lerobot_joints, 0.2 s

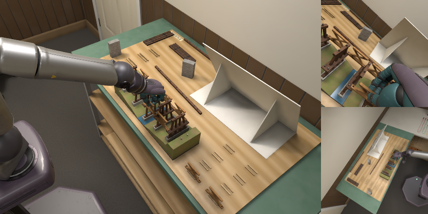R joints 44 17 34 108 6 23 -25, 542 -74 157, 0 1 -100, 100 9 0, 1, tips 15 39 124, 21 56 125, 4 55 124, -10 40 66, -21 39 59. Torso joints 600. Base. Camera 193 -633 861, 39 55 -74, 82 -58 0
{"j1.pos": 44.3, "j2.pos": 17.2, "j3.pos": 34.1, "j4.pos": 108.0, "j5.pos": 6.3, "j6.pos": 22.8, "j7.pos": -24.6, "grip.pos": 1, "thumb_x.pos": 15.3, "thumb_y.pos": 39.1, "thumb_z.pos": 124.5, "index_x.pos": 20.9, "index_y.pos": 56.1, "index_z.pos": 125.2, "middle_x.pos": 4.3, "middle_y.pos": 54.8, "middle_z.pos": 123.6, "ring_x.pos": -9.7, "ring_y.pos": 40.0, "ring_z.pos": 65.6, "little_x.pos": -21.5, "little_y.pos": 39.2, "little_z.pos": 59.3, "t1.pos": 600.3, "forward.pos": 0.0, "left.pos": 0.0, "turn_left.pos": 0.0}

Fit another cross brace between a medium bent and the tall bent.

{"j1.pos": 46.7, "j2.pos": 18.5, "j3.pos": 35.9, "j4.pos": 108.1, "j5.pos": 8.5, "j6.pos": 22.6, "j7.pos": -26.9, "grip.pos": 0, "thumb_x.pos": 15.8, "thumb_y.pos": 49.2, "thumb_z.pos": 121.6, "index_x.pos": 20.5, "index_y.pos": 50.7, "index_z.pos": 123.4, "middle_x.pos": 4.1, "middle_y.pos": 49.6, "middle_z.pos": 120.9, "ring_x.pos": -9.7, "ring_y.pos": 40.0, "ring_z.pos": 65.7, "little_x.pos": -21.3, "little_y.pos": 39.2, "little_z.pos": 59.4, "t1.pos": 600.3, "forward.pos": 0.2, "left.pos": 0.0, "turn_left.pos": 0.0}
